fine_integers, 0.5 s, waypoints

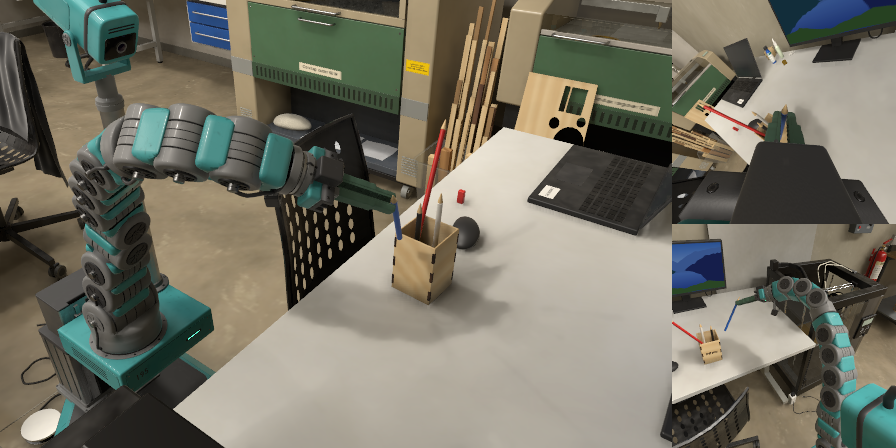R 686 120 1008, 58 68 -45, 43 -72 -55, 8. Camera 1048 -509 1443, -49 68 -55, 81 59 0
68597,11950,100835,-21783,-2310,-9751,800

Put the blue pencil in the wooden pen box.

68819,17375,103569,-19720,-9390,-12615,0
